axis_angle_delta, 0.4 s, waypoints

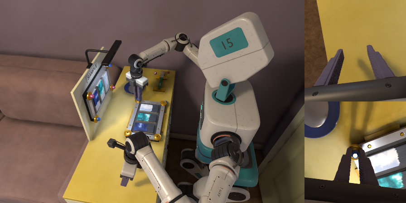R 508 -169 48, 0 0 -100, -88 47 0, 16. L 429 334 83, 24 1 -97, 4 -100 0, 56. Base. Camera 241 694 884, 15 -71 -69, -98 -20 0

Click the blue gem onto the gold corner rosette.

right position: 0.0 0.0 0.2; rotation: -0.16 -0.98 0.11 0.5; gripper: 3.8
left position: 0.0 0.0 0.0; rotation: -0.01 -0.74 0.67 0.2
base: 0.0 0.0 0.0
